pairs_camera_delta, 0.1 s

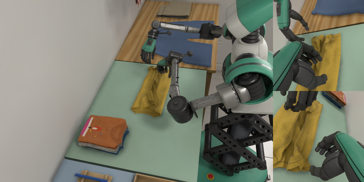R 93 -199 1635, 5 73 68, -46 63 -63, 37, tips 15 21 124, 21 72 125, 4 73 126, -13 73 122, -28 75 109. L 184 -104 1511, 6 72 69, 38 62 -69, 35, tips 15 -22 124, 21 -72 126, 4 -73 125, -13 -73 122, -27 -75 109. Base. Camera 1067, -6 -73 -68

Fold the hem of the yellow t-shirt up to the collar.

R: position x=-2 y=+4 z=+2 rotation rx=-0.2 ry=-3.5 rz=-3.3 grip=+1 thumb thumb_x=+0 thumb_y=-1 thumb_z=+0 index index_x=+0 index_y=+0 index_z=+0 middle middle_x=+0 middle_y=+1 middle_z=+0 ring ring_x=+0 ring_y=+1 ring_z=+0 little little_x=+0 little_y=+0 little_z=+0 | L: position x=+5 y=-20 z=+24 rotation rx=+0.7 ry=+6.4 rz=+6.3 grip=+1 thumb thumb_x=+0 thumb_y=+0 thumb_z=+1 index index_x=+0 index_y=+0 index_z=+0 middle middle_x=+0 middle_y=+0 middle_z=+0 ring ring_x=+0 ring_y=+0 ring_z=+0 little little_x=+0 little_y=+0 little_z=+0
